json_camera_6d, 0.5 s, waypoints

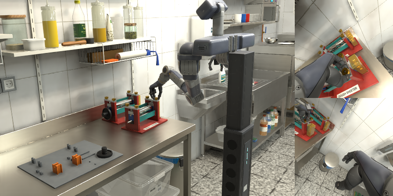R 509 -214 2311, 3 97 26, -76 -15 63, 70, tips 15 4 124, 24 89 126, 6 89 125, -10 41 65, -22 39 59. L 64 -2 2229, 2 97 26, 82 13 -55, 15, tips 19 -31 124, 25 -63 126, 4 -59 125, -10 -42 56, -22 -42 51. Base. Camera 768, -3 -97 -26
{"right": {"position": [0.509, -0.214, 2.311], "rotation": [-0.644, 0.214, -0.735, -0.765, -0.146, 0.627], "gripper": 0.070, "thumb": [0.015, 0.004, 0.124], "index": [0.024, 0.089, 0.126], "middle": [0.006, 0.089, 0.125], "ring": [-0.010, 0.041, 0.065], "little": [-0.022, 0.039, 0.059]}, "left": {"position": [0.064, -0.002, 2.229], "rotation": [0.566, -0.223, 0.794, 0.824, 0.128, -0.552], "gripper": 0.015, "thumb": [0.019, -0.031, 0.124], "index": [0.025, -0.063, 0.126], "middle": [0.004, -0.059, 0.125], "ring": [-0.010, -0.042, 0.056], "little": [-0.022, -0.042, 0.051]}, "base": [0.000, 0.000, 0.000]}

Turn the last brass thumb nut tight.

{"right": {"position": [0.509, -0.214, 2.311], "rotation": [-0.644, 0.215, -0.735, -0.765, -0.145, 0.628], "gripper": 0.070, "thumb": [0.015, 0.004, 0.124], "index": [0.024, 0.089, 0.126], "middle": [0.006, 0.089, 0.125], "ring": [-0.010, 0.041, 0.065], "little": [-0.021, 0.039, 0.059]}, "left": {"position": [0.065, -0.002, 2.230], "rotation": [0.571, -0.223, 0.790, 0.820, 0.126, -0.558], "gripper": 0.025, "thumb": [0.018, -0.025, 0.124], "index": [0.025, -0.069, 0.126], "middle": [0.003, -0.066, 0.125], "ring": [-0.010, -0.042, 0.056], "little": [-0.021, -0.042, 0.051]}, "base": [0.000, 0.000, 0.000]}
